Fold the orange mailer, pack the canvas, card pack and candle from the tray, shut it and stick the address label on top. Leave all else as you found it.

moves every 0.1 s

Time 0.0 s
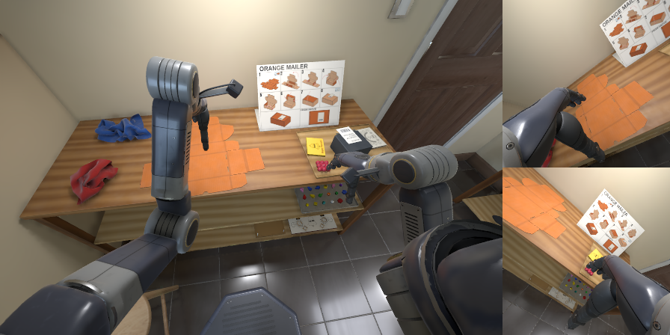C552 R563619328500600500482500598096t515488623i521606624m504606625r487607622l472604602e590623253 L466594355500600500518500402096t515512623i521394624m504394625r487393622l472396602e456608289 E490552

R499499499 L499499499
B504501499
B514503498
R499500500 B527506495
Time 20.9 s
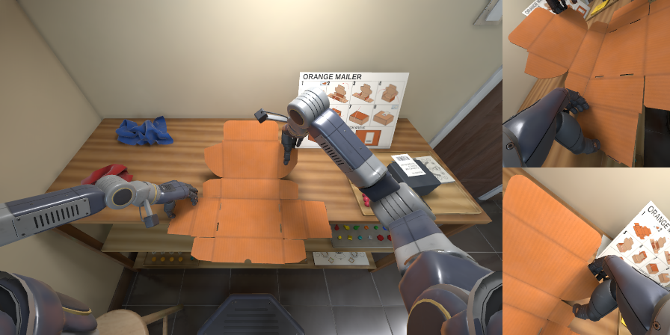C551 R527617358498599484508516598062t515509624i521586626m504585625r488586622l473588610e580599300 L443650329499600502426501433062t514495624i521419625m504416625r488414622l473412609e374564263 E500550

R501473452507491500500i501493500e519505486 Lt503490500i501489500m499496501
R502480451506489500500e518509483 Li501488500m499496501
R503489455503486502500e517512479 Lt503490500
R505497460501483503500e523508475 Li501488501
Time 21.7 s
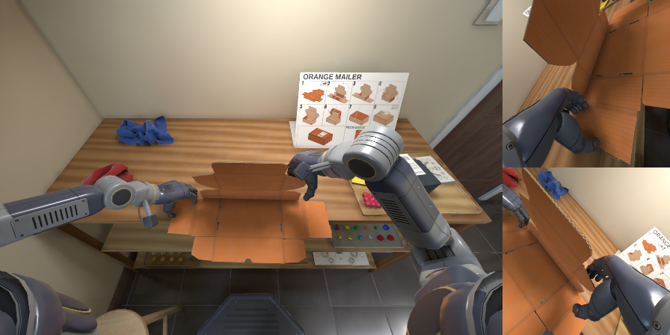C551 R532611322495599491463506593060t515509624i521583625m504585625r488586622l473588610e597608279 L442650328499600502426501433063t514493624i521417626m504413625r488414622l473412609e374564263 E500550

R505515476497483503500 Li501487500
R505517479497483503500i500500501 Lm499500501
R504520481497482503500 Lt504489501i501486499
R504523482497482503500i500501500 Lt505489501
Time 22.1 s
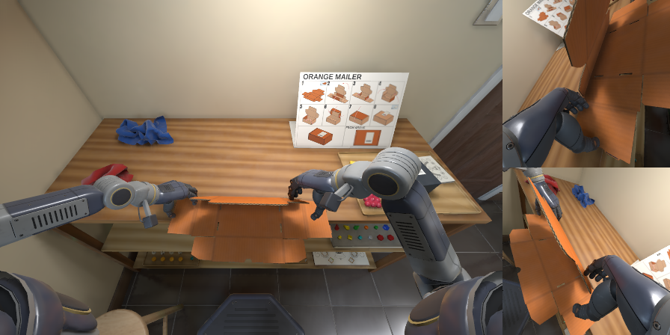C551 R534619312493599486440507579061t515509624i521584626m504585625r488586622l473588610e597617263 L442650329499600502426501433063t514492625i521415626m504413626r488414622l473412609e374564263 E500550

R504525483497483503500i500500499 Lm500501501
R503522486498485502500 Lt503492500i501493499m500501500
R501513494499491501500 Lt502487499i500502499m500503499
Lt502479498i500507500m500506500
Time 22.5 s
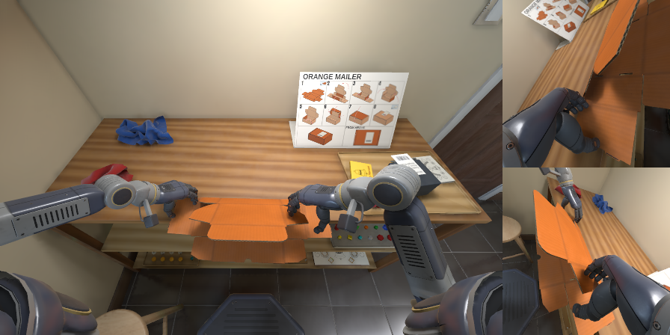C551 R535626306492598484427506568061t515509624i521585625m504585625r488586622l473588610e593623251 L442650329499600502426500433063t514493624i521416625m504414625r488414622l473412609e374563263 E500550

Ri501499500 Lt502477498i500509500m500506500
R499501503499500499500 Lt502481499i500506500m500504500
R499501502 Lt502485499i500503500m500503500
R499498505500502499500 Lt502490500i500502500m500500501
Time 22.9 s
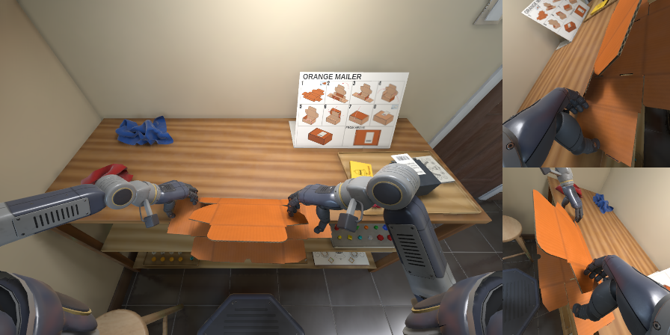C551 R535626306493598483427506568061t515509624i521585625m504585625r488586622l473588610e593623251 L442650329499600502426501433063t514495624i521417624m504417624r488414622l473412609e374564263 E500550

R497489512501509498500 Lt502491501i500500501
R495481519501515497500 Lt502492501m500499501
R494478523502517497500e511481536 Lt502493501i500499501
R493479524502518497500e509479538 Lm500498501
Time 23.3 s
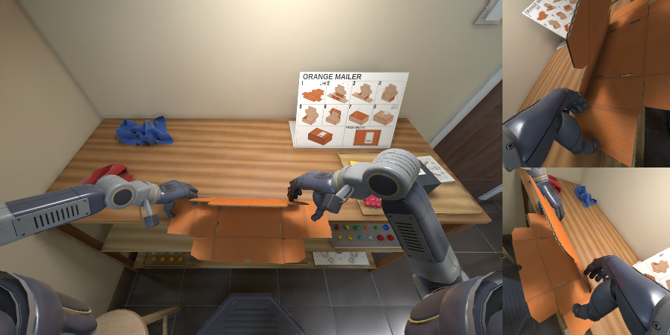C551 R534618314494599487444507582061t515509624i521585625m504585625r488586622l473588610e597618262 L443650329499600502426501433063t513496624i521418625m504418625r488414622l473412609e374564263 E500550

R493481525502518497500 Lt502494501
R493484527502518496500i499500500
R492487529501518496500 Li500498501
R492490530501518497500
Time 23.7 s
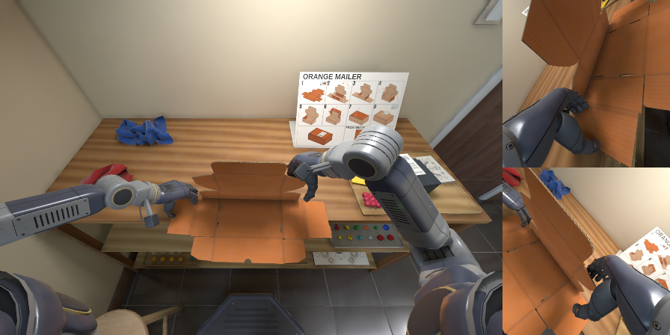C551 R531611325496599491468508595061t515509624i521585625m504585625r488586622l473588610e597608279 L443650329499600502426501433063t513496624i521418625m504418625r488414622l473412609e374564263 E500550

R492492533501517497500
R493496538500517496500 Lt502495500
R493502546498517496500e485479531
R497507550496516497500e486482525
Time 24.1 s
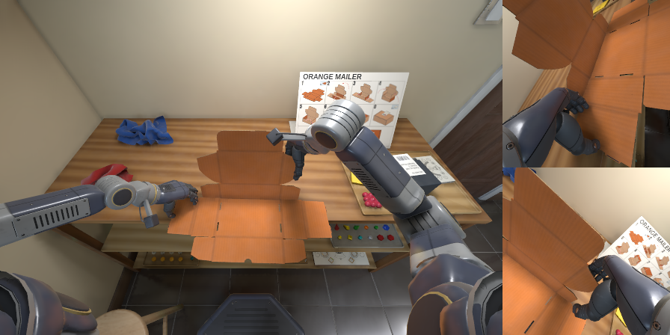C551 R529610342499599490494510599061t515509624i520585625m504585625r488586622l473588610e591600293 L443650329499600503426501433063t513495624i521418625m504418625r488414622l473412609e374564263 E500550

R511511547496513498500e494489513
R525515537498507500500
R533520518503499505500 Li500498500
R533524502507493510500
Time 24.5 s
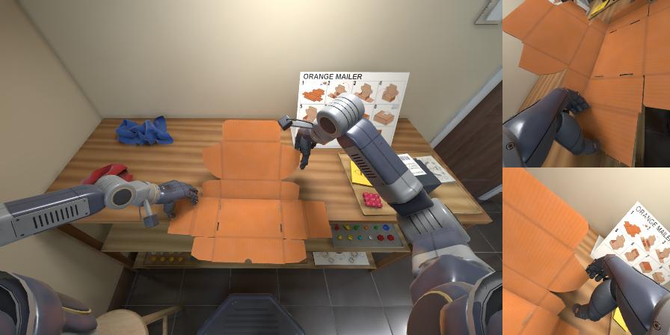C551 R540616353494599489499511599061t515509624i520585625m504585625r488586622l473588610e593600291 L443650328499600502426501433063t514495624i521418625m504418625r488414622l473412609e374564262 E500550

R529525493509490512500
R522520493509491510500
R511511497505495505500
hold
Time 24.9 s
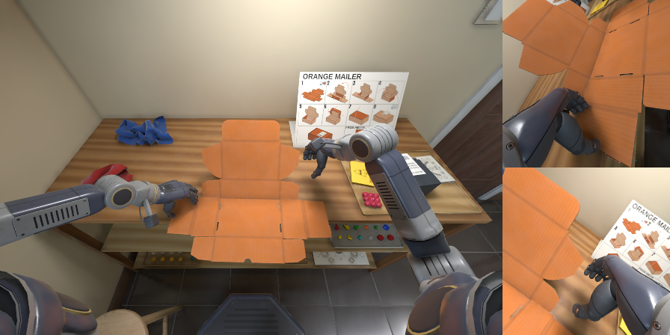C551 R547623351483598498489500599061t515509624i520585625m504585625r488586622l473588610e596613272 L442650329499600502426501433063t514495624i521418625m504417625r488414622l473412609e374564263 E500550

R498501502500500500500
hold
hold
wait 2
R497502503
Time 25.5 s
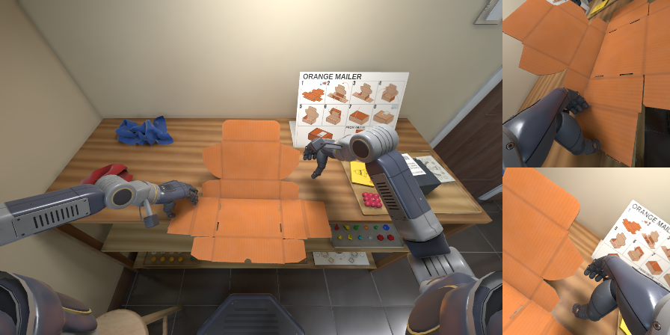C551 R547623351483598498489500599061t515509624i520585625m504585625r488586622l473588610e596614272 L442650329499600502426501433063t514495624i521418625m504417625r488414622l473412609e374564263 E500550

R497502504
hold
hold
R499505500500499501500
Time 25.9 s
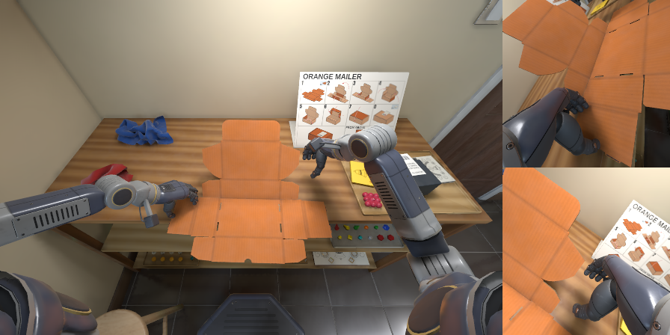C551 R547623352483598498489500599061t515509624i520585625m504585625r488586622l473588610e596614272 L443650329499600502426501433063t514495624i521418625m504417625r488414622l473412609e374564263 E500550

R500525492504496505500e492521466
R500544482508494509500e476538438
R496545478509495508500
R490536480508497505500
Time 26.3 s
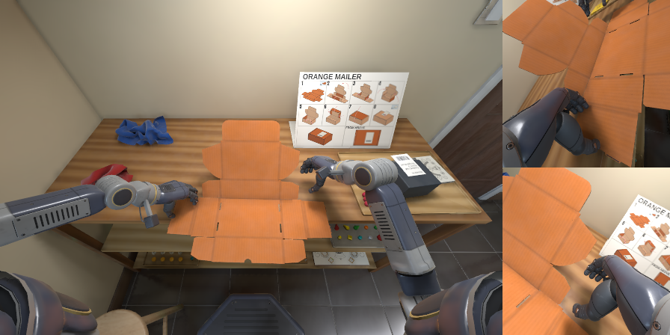C551 R547636346474596505483491598061t515509624i520585625m504585625r488586622l473588610e586627251 L442650328499600502426501433063t514495624i521418625m504417624r488414622l473412609e374564263 E500550

R489523485506498501500
R491514488504498499500
R493509489503498498500e469509481
R493508489503499498500e474506481
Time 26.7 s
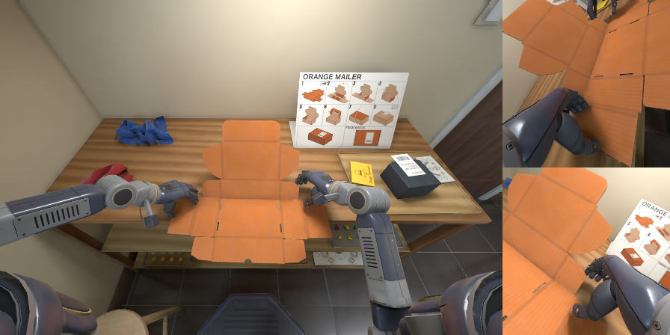C551 R543645339472595513480481596061t515509624i520585625m504585625r488586622l473588610e569634238 L443650329499600502426501433063t514495624i521417625m504417624r488414622l473412609e374564263 E500550

R495503491505498497500e509496480
R496499489506496497500i501500500e549482479
R496499485506494497500e561474479
R494499483505493498500e555471483
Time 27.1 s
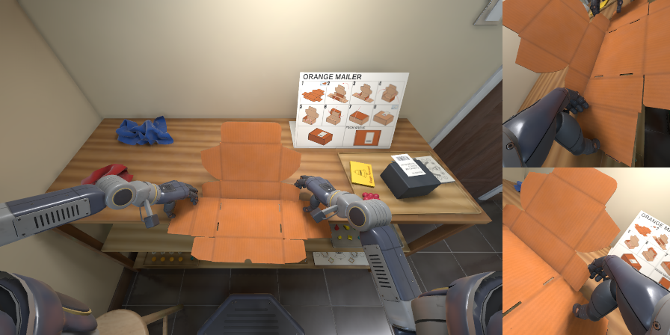C551 R541644334475595521474473593062t515509624i521586625m504585625r488586622l473588610e582628229 L442650329499600502426501433063t514495624i521417625m504417624r488414622l473412609e374564263 E500550

R487498481501489501500e553468495
R481498481497485503500e553464510
R479499488494483504500e545466525
R479501497492483504500e530476534
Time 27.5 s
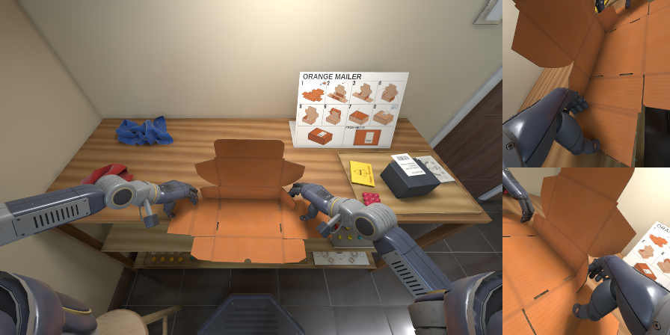C551 R535643325469594513457474586061t515509624i521585625m504585625r488586622l473588610e604613233 L442650329499600502426501433063t513495624i521417625m504417624r488414622l473412609e374564263 E500550

R476503507492483504500e513491542
R475504511492484503500e501500543
R482503509494490502500i501501501
hold
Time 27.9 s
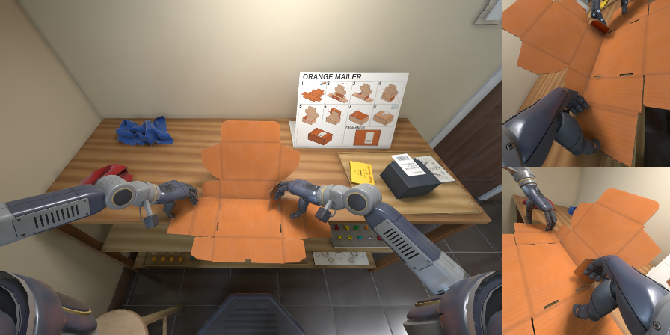C551 R526644327463593496441480578061t515509624i521585625m504584625r488586622l473588610e607611248 L442650328499600502426501433063t514495624i521418625m504417624r488414622l473412609e374564263 E500550

Rm500501501
Ri500500499
R500501502
R509498500503502499500i499501499
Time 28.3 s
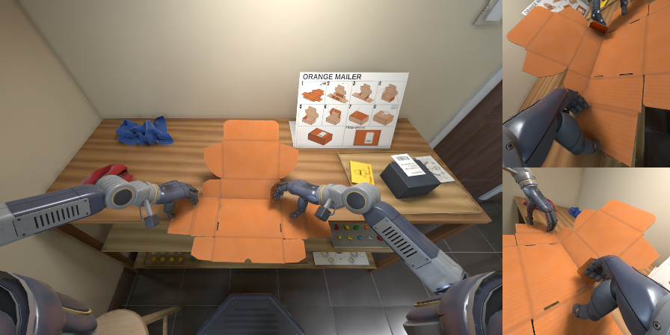C551 R526644327463593496440480578061t515509624i521584625m504585626r488586622l473588610e607611249 L442650329499600502426501433063t514495624i521417625m504417624r488414622l473412609e374564263 E500550

R521495498507504499500
R527492501510503497500
R528490505510501496500 L496520497
R521484502511496495500 L497508498
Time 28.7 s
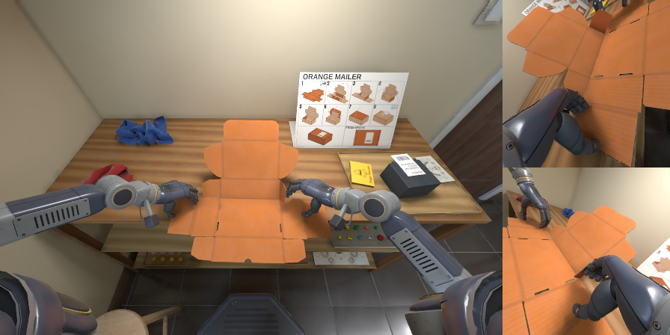C551 R537641327466594510443472577061t515509624i521585625m504585626r488586622l473588610e608609238 L442650329499600502426501433063t514495624i521417625m504417624r488414622l473412609e374564263 E500550

R511476496513492496500 L497491499499502500500
R501471486514489497500 L498476502499506500500
R495469478513488498500 L500465503500510500500t500500501i500499501m500499500
R495479481509492499500 L501467502500514500500i500499500e499496498
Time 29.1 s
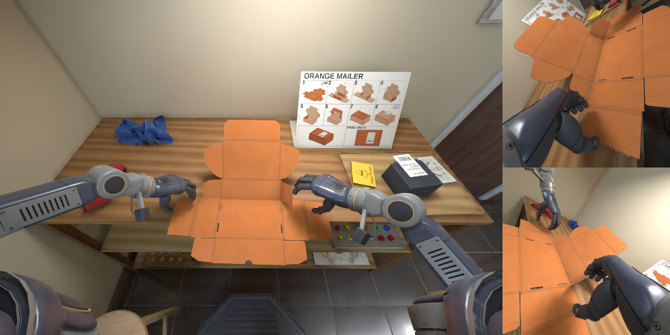C551 R540628321469592523431461561061t515509624i520585625m504585626r488586622l473588610e611605228 L442642328499600501420500440061t515491624i521415625m504415626r488414622l473412609e374561259 E500550

R498492491 L501473503499516500500e501501504
R500500499500499500500 L501478506499517499500e502504508
L500479507499517499500
L500479506500517500500
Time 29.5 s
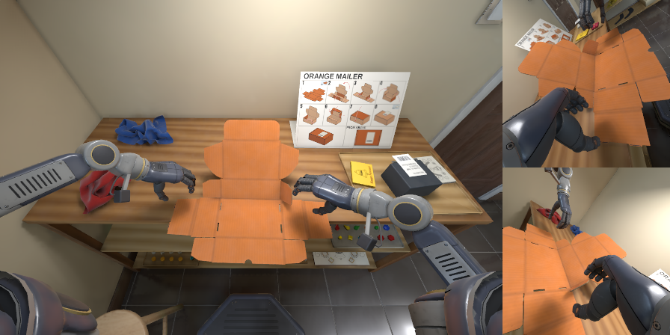C551 R539626320468591525429460557061t515509624i520585625m504585626r488586622l473588610e611605227 L442631331500600500408500461062t515492625i521415625m504415625r488414622l473412609e375562261 E500550

L500479504500516500500
L500486502500510500500
L501495500500504500500
L500500499
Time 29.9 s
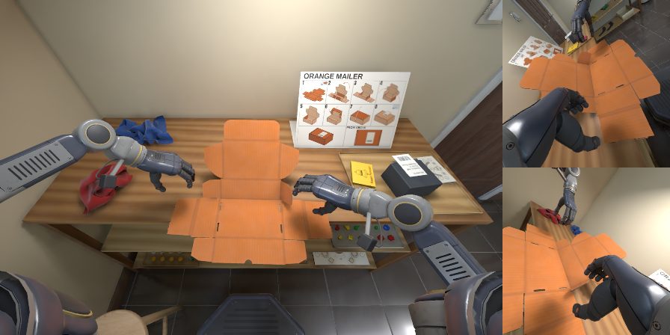C551 R539626320468591525429459557061t515509624i520585625m504585626r488586622l473588610e611605227 L442625332500600500403500476062t515492625i521415625m504415625r488414622l473412609e375562265 E500550

hold
hold
hold
R500500498
R501499497
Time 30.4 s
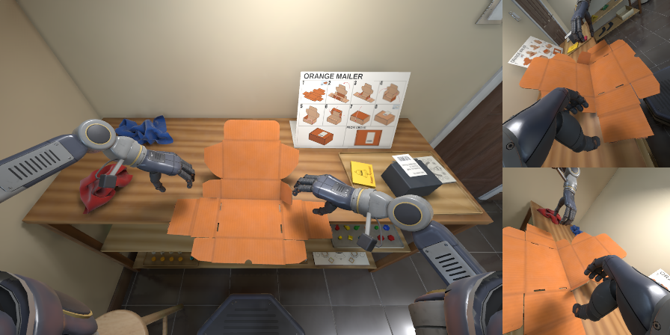C551 R539626320468591525429460558061t515509624i520585625m504585626r488586622l473588610e611605227 L442625332500600500403500476062t515492625i521415625m504415625r488414622l473412609e376562265 E500550

R502499497
hold
hold
hold
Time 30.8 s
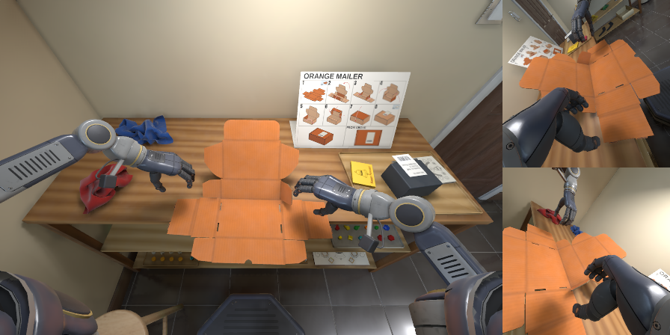C551 R540626319468591525429460557061t515509624i520585625m504585626r488586622l473588610e611605226 L442625332500600500403500476062t515492625i521415625m504415625r488414622l473412609e376562265 E500550

B493500500
L500500498 B479500500
B463500500
L500497493 B453500499
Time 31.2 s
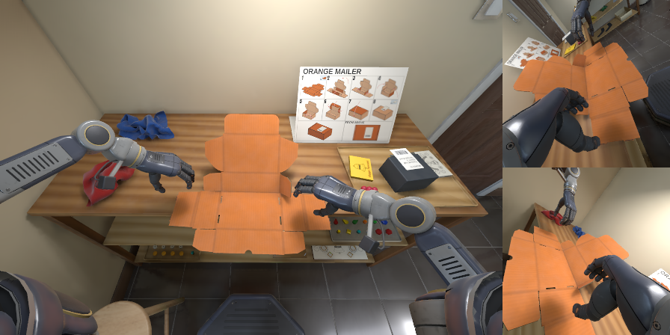C551 R540626318468592525429460558061t515509624i520585625m504585626r488586622l473588610e611605226 L442625330500600500403500476062t515492625i521415625m504415625r488414622l473412609e375562264 E500550

B450500499
B454499500
B465499500
B482500500
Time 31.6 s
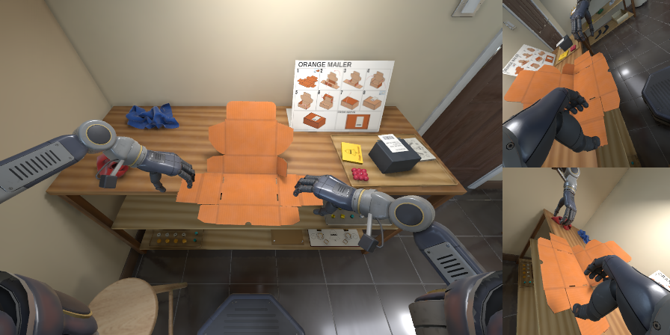C551 R540626320468591526429459557061t515509624i520585625m504585626r488586622l473588610e611605230 L442624333500600501403500476062t515492625i521415625m504415625r488414622l473412609e375562268 E500550

hold
hold
hold
hold
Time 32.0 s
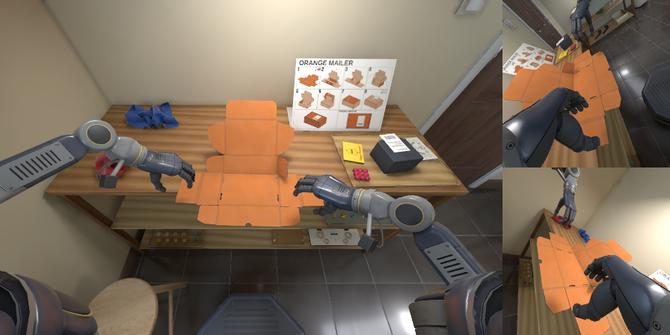C551 R540627319468592525429460558061t515509624i520585625m504585626r488586622l473588610e611605225 L442625332500600500403500476062t515492625i521415625m504415625r488414622l473412609e376562264 E500550

hold
hold
hold
hold
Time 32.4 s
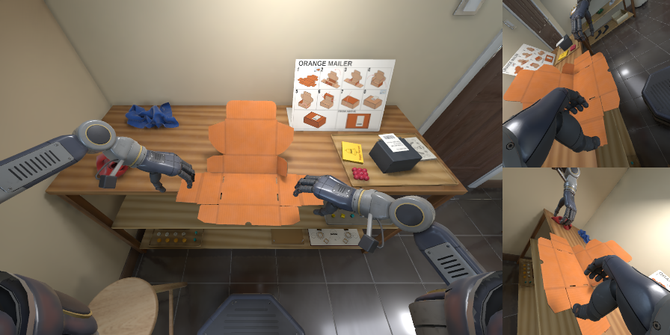C551 R540626319468591525429460557061t515509624i520585625m504585626r488586622l473588610e611605226 L442625332500600500403500476062t515492625i521415625m504415625r488414622l473412609e375562265 E500550

hold
R502501499500499501500 L503500500
R510506498503493505500 L519504508501504500500
R518511499506487510500 L537509518501507500500e517508539
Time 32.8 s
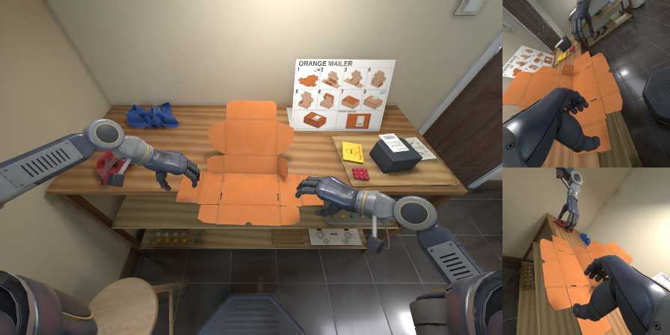C551 R542628319462589525427455551061t515509624i520585625m504585626r488586622l473588610e610606225 L448626335500600501402500480062t515492625i521415625m504415625r488414622l473412609e377563268 E500550

R522513501507484513500 L545511523501508500500e523509546
R522515501508484514500 L546511524501509500500e526509544
R518523498508485514500 L545511522502509499500e529510541
R512533495508486515500 L543511520502508499500e531512537
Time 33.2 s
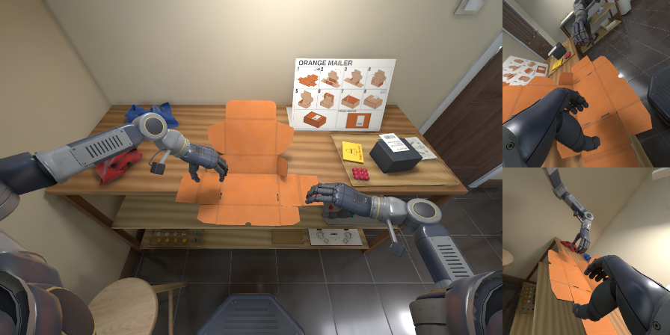C551 R550636319438575523430434528061t515509624i520585625m504585626r488586622l473588610e602615226 L467631345501600502400501493062t515492625i521415625m504415625r488414622l473412609e388567287 E500550

R505542492507490514500 L539512519502507499500e532511533
R499549489505494512500 L534515517501506499500e531512528
R496551488503496511500 L524520512501505499500
R495550489503497510500 L514524507501503500500
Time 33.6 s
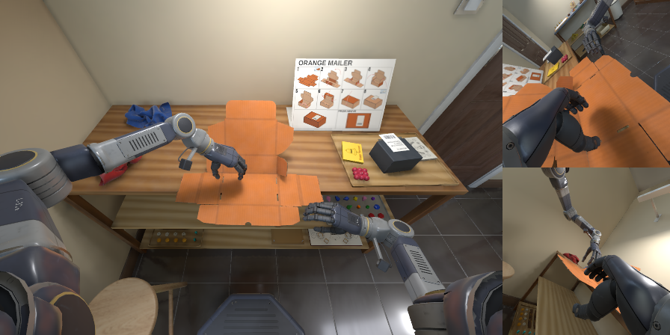C551 R549656315423560522443420517061t515509624i520585625m504585626r488586622l473588610e593623231 L480639352502600503400502501062t515492625i521415625m504415625r488414622l473412609e400572299 E500550

R494547491503498509500e489509523 L506527502501501500500
R492543493503498508500e493506529 L501528499
R485535497502499507500e491506528 L499524499
R476527501501500505500 L499518499
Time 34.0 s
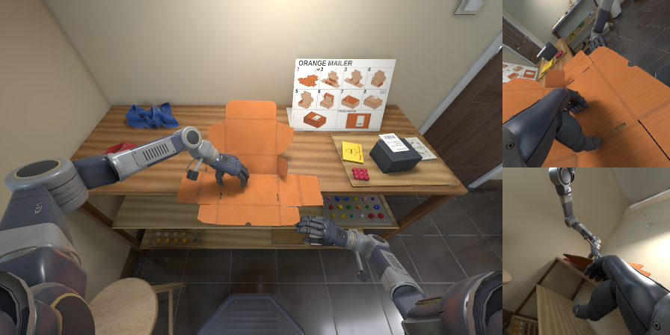C551 R543673313415548523453412513061t515509624i520585625m504585626r488586622l473588610e588627242 L482650353502600503400502502063t515492625i521415625m504415625r488414622l473412609e404580300 E500550

R464515502501500502500 L499515499
R454506502500500501500 L498521499t500499500
R449501503e481509492 L497522499t500497500
R448500504e482508492
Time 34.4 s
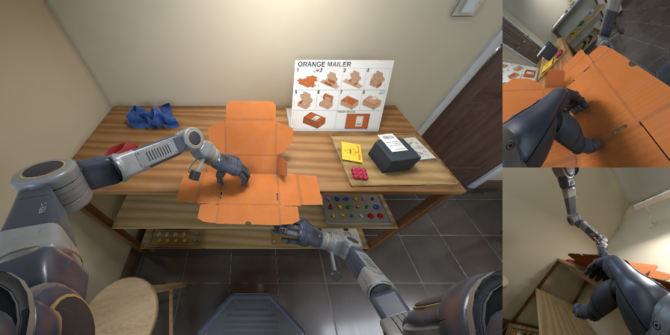C551 R526676315414546523455411512061t515509624i520585625m504585626r488586622l473588610e580631245 L482650354501600504400501501064t515495624i521416625m504415625r488414622l473412609e405581302 E500550

R449499504e480508493 Lt500495500i501499501
R453497504e481507493
R472486502500500499500e488504487 Lt500494501m501499501
R493474501499500497500e501499480 Lt500494501
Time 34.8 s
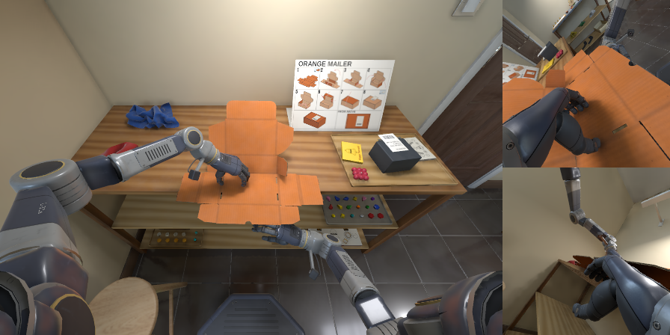C551 R508671315415548523454412512061t515509624i520585625m504585626r488586622l473588610e573633241 L482650354502600504400502501064t515494624i521415625m504415625r488414622l473412609e405581302 E500550

R507469500498500492500e521492478 Lt500493501
R510468498497500488500m500501499e534486481
R511468498496500486500r500504499e539482485 Lt499492501
R511469500496500483500r500504499l499502499 Li500500501
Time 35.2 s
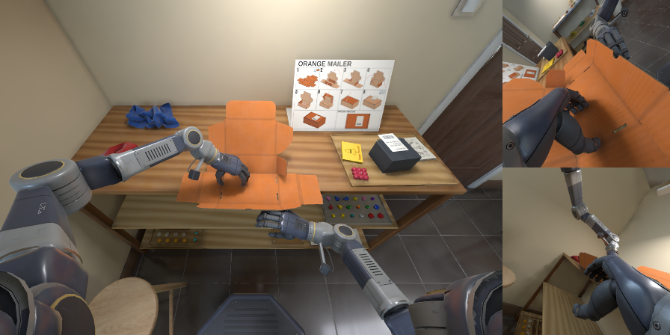C551 R512659314426564520438423517061t515509624i520585625m504585625r488585621l473588610e584628234 L482650354501600504400501501064t516494624i521415625m504415625r488414622l473412609e405581302 E500550

R509470505495500481500r500501500 Lm499500500
R506471511495500481500 Lt499491501
R504473516495500481500l499499500 Lt499491501
R503475518495500481500l499499500 Lt499491501
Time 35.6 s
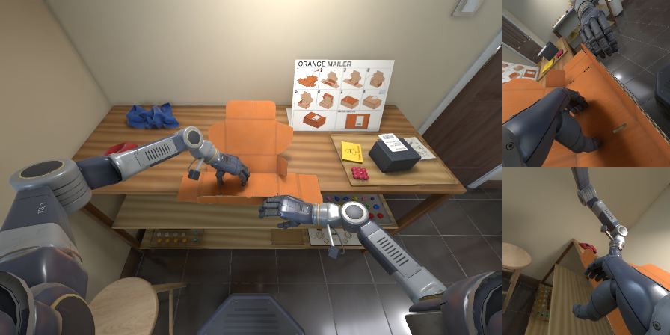C551 R516648318448584514419446522062t515509624i520585625m504585625r488586622l473587609e601618240 L482650354501600504400501501063t515493625i521415626m504415625r488414622l473412609e405581302 E500550

R502478520495500481500 Lt499491501
R501483521495500482500e525460555 Lt499490500
R500488523494501482500e516459557
R499493524494501482500l497501500e506461556
